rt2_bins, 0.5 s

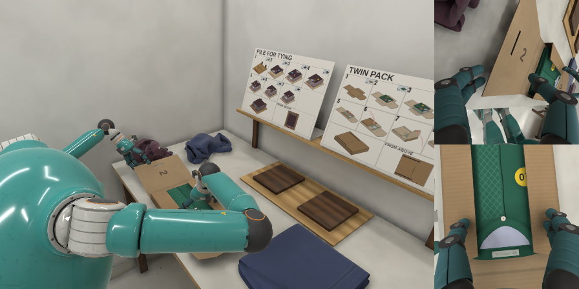R 472 -67 53, 15 45 -88, 97 -25 4, 126, tips 0 -74 145, 12 73 146, -12 73 146. L 476 316 66, 35 -54 -77, 15 -78 61, 75, tips 0 46 145, 12 -46 147, -12 -45 147. Base. Camera -79 -715 757, 63 62 -47, 70 -72 -1

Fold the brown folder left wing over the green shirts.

0 128 128 128 128 128 128 0 128 128 128 128 128 128 128 128 128 127 76 162 127 129 123 103 128 128 128 128 128 128 128 128 128 128 128 128
